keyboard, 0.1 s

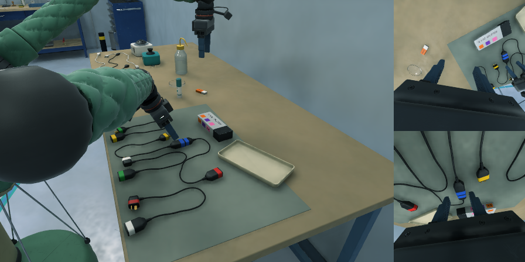R -91 466 746, 38 91 18, -43 0 90, 45. L 26 273 1028, 0 100 0, -30 0 -95, 68. Camera 532, -1 53 85, 100 1 0

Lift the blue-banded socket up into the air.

R> f1 s1 L> a1 f4 s19 q4 x8
